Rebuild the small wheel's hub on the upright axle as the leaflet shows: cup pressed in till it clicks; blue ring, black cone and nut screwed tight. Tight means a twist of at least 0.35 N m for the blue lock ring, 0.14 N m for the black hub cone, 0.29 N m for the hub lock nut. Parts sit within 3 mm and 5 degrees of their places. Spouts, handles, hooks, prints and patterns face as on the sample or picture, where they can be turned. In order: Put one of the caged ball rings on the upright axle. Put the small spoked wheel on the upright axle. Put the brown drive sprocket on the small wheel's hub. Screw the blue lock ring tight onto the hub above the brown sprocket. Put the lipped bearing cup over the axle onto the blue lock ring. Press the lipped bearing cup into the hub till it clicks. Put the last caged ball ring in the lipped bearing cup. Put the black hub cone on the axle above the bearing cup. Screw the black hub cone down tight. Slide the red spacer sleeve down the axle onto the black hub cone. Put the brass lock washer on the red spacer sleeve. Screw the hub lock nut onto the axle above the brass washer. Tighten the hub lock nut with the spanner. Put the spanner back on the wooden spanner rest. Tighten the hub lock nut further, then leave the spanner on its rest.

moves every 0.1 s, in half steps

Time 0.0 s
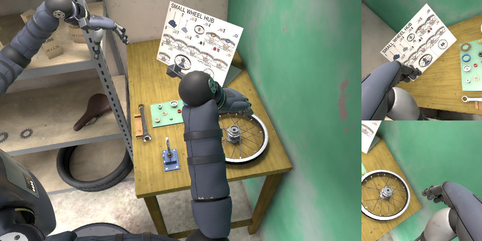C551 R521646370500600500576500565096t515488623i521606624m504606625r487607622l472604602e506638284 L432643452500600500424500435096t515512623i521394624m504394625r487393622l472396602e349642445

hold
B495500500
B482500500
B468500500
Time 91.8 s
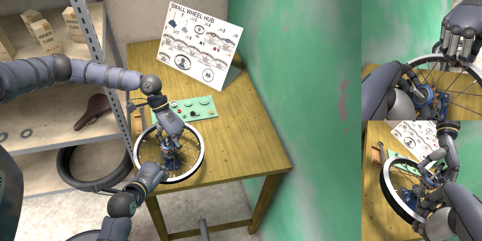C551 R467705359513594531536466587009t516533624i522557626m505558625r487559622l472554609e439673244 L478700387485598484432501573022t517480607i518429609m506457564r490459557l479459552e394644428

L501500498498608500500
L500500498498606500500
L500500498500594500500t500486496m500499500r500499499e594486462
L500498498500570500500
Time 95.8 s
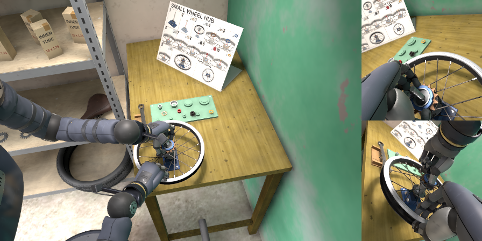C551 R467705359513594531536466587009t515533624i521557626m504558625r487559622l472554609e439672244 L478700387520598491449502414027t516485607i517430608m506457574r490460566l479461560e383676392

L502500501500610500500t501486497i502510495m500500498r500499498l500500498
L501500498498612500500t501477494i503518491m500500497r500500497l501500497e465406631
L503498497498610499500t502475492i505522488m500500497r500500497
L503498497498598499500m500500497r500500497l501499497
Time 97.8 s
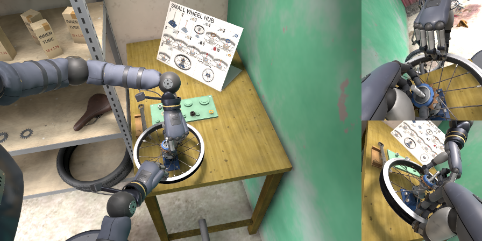C551 R466704359513594531535466587009t515533624i521557626m504558625r487559622l472554609e440672244 L478701387479597492465500594023t515479607i519428609m506455563r490458556l478458551e406643425

hold
L500500498498510500500
L500500498498520500500t505476491i503526483r500499500
L500498498496524501500
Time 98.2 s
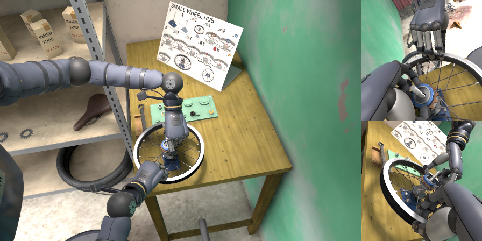C551 R466704359513594531535466587009t515533624i521557626m504558625r487559622l472554609e439672244 L478701387478597494474500597023t516480607i517429609m506455563r490457556l478458551e408644424

L500498500496524501500
Rt501521492i499486494m500494497r501498499 L500498500498526499500
L498498500498524499500
L498498500498522500500
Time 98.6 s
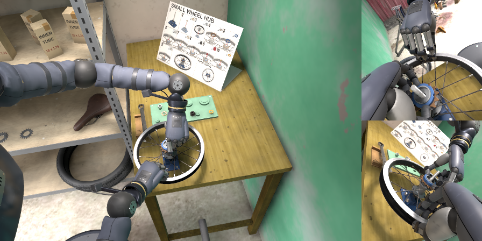C551 R466704359513594532535466587009t515533624i520557626m504558625r488559621l472554609e440672244 L478701387478597497492501600023t518480607i517429609m506455563r490457556l478458551e413644421

L498498500498518500500
hold
hold
Lt500481494i504521489
Lt499493498i501508497
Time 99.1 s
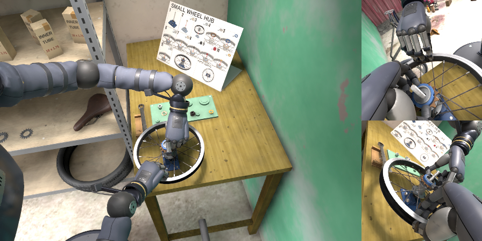C551 R466704360513594531535466587009t515533624i520557626m504558625r488559621l472554609e440672244 L478701387478597499498501600023t519480607i516429609m506455563r490457556l478458551e416644420

Rr500499500 Lt500501500i500499500
Lt500502500i500498500
L498500500500502500500t500504500i500497500
Lt499504500i500497499
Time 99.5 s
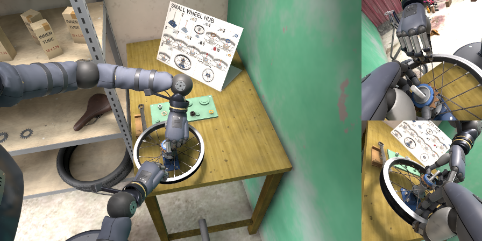C551 R466704359513594531535466587009t515533624i520557626m504558625r488560622l472554609e439672244 L478700387477597498499501600027t518482607i516425609m506455563r490457556l478458551e416644420

Lt498506502i500494498m500501505r500502503l501502502
Lt497505503i499496499m500501506r500503504l501503503
Lt497504503i500498500m500500506r500502506l500502506
Lt497503502i500501500m500500506
